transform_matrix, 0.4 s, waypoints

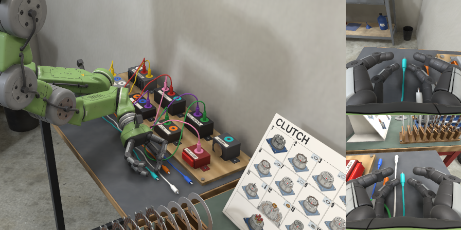R 391 -252 34, -3 -89 -45, -100 3 0, 36, tips 18 -26 131, 18 26 130, -18 16 146, -18 -16 147. L 391 331 34, -4 89 -45, 100 4 0, 36, tips 18 26 131, 18 -26 130, -18 -16 146, -18 17 146. Base. Camera -161 -1246 904, 45 72 -52, 85 -53 1
right matrix: -0.017 -0.999 -0.030 0.391 -0.451 0.035 -0.892 -0.252 0.892 -0.001 -0.451 0.034; gripper: 0.036; thumb: 0.018 -0.026 0.131; index: 0.018 0.026 0.130; middle: -0.018 0.016 0.146; ring: -0.018 -0.016 0.147
left matrix: -0.017 0.999 -0.035 0.391 0.452 0.039 0.891 0.331 0.892 -0.001 -0.452 0.034; gripper: 0.036; thumb: 0.018 0.026 0.131; index: 0.018 -0.026 0.130; middle: -0.018 -0.016 0.146; ring: -0.018 0.017 0.146
base: 0.000 0.000 0.000

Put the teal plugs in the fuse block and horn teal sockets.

right matrix: -0.036 -0.997 -0.073 0.380 -0.406 0.081 -0.910 -0.255 0.913 -0.003 -0.408 0.030; thumb: 0.018 -0.026 0.130; index: 0.018 0.026 0.131; ring: -0.018 -0.017 0.146
left matrix: -0.037 0.996 -0.077 0.381 0.409 0.085 0.909 0.333 0.912 0.002 -0.410 0.028; gripper: 0.037; middle: -0.018 -0.016 0.145; ring: -0.018 0.017 0.147
